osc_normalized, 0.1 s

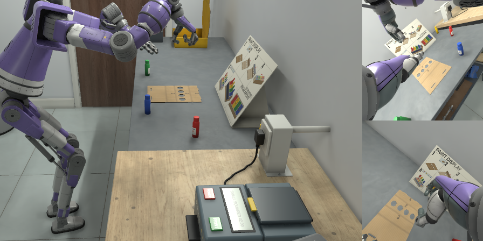R 582 -334 1087, -17 5 -98, 95 -26 -17, 25, tips 16 19 106, 16 75 107, 6 43 74, -10 41 66. L 403 -191 1016, 5 -10 -99, -73 68 -10, 28, tips 56 -104 74, 26 -140 101, 5 -153 102, -17 -145 97. Base. Camera -100 -1777 1566, 38 80 -47, 91 -41 3

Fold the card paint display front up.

[0.000, 0.000, 0.000, 0.000, 0.000, 0.000, 0.48, 0.000, 0.000, 0.000, 0.000, 0.000, 0.000, 0.000, 0.000, 0.000, 0.000, 0.000, 0.000, 0.000, 0.000, 0.000, 0.000, 0.000, 0.000, 0.42, 0.000, 0.000, 0.000, 0.000, 0.000, 0.000, 0.000, 0.000, 0.000, 0.000, 0.000, 0.000, 0.002, 0.012, 0.004]
